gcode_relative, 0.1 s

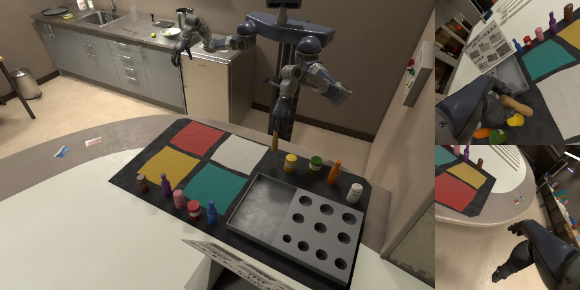R 419 -422 258, 0 0 -100, 100 0 0, 96, tips 15 -12 123, 21 106 124, 4 106 125, -13 107 122, -28 104 102. L 555 356 232, 0 0 -100, -93 -36 0, 15, tips 14 -28 125, 25 -58 126, 6 -58 125, -10 -42 56, -22 -42 51. Base. Camera 1396 844 989, -52 -53 -67, -69 72 -4

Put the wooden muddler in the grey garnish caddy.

T2 G91 G1 X-5.0 Y16.6 Z4.5 A0.0 B0.0 C1.3 S0.6
